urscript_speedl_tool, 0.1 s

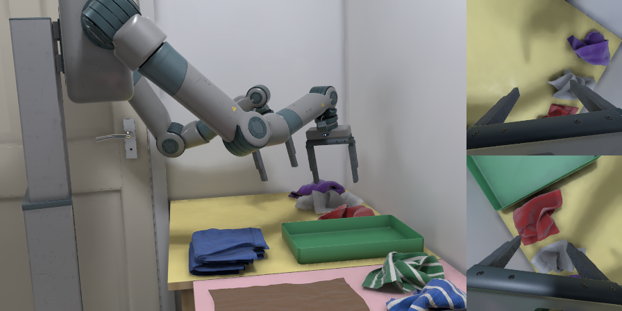R 301 371 1628, 15 98 12, -89 9 45, 114. L 138 365 1764, 24 97 1, 79 -20 58, 127. Base. Camera 1267, -1 17 99, 100 5 0

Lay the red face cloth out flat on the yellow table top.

speedl(in_tool([-0.010, 0.002, 0.046, -0.10, 0.09, -0.54]), a=5) # right
rq_move(29) # right
speedl(in_tool([0.000, 0.000, 0.000, 0.00, 0.00, 0.00]), a=5) # left
rq_move(3) # left
set_base([0.000, 0.000, 0.00])
